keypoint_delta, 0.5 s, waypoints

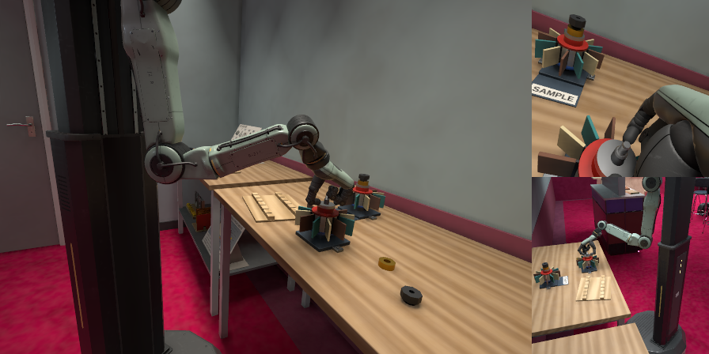R 198 258 718, -4 97 22, 98 -1 20, 25, tips 23 26 129, 22 87 130, 8 54 76, -14 52 67. Base. Camera 372, 1 24 97, 100 -6 0

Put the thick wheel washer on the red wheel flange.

R499503500514499503484499497t500514495i502488496m500500500r500500500 B500500500
